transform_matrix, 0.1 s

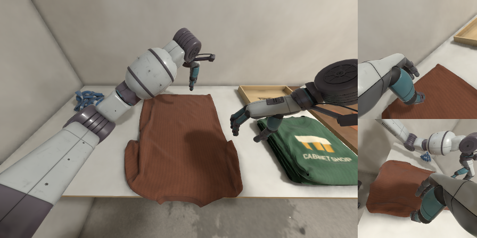R 519 -249 147, -6 9 -99, 42 91 6, 52, tips 21 22 153, 30 94 155, 6 94 155. L 866 -76 159, 3 -1 -100, -98 21 -4, 56, tips 22 -20 153, 30 -96 155, 6 -96 154. Base. Head 0 45. Camera 241 0 504, 71 0 -71, 0 -100 0
right matrix: -0.905 0.421 -0.056 0.519 0.415 0.905 0.090 -0.249 0.088 0.058 -0.994 0.147; gripper: 0.052; thumb: 0.021 0.022 0.153; index: 0.030 0.094 0.155; middle: 0.006 0.094 0.155
left matrix: -0.214 -0.976 0.034 0.866 -0.977 0.214 -0.011 -0.076 0.004 -0.035 -0.999 0.159; gripper: 0.056; thumb: 0.022 -0.020 0.153; index: 0.030 -0.096 0.155; middle: 0.006 -0.096 0.154
base: 0.000 0.000 0.000
head: 0.001 0.787

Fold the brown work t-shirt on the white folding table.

right matrix: -0.943 0.328 -0.047 0.496 0.324 0.943 0.076 -0.242 0.069 0.057 -0.996 0.139; middle: 0.005 0.094 0.155
left matrix: -0.183 -0.982 0.044 0.887 -0.983 0.183 -0.010 -0.113 0.002 -0.045 -0.999 0.148
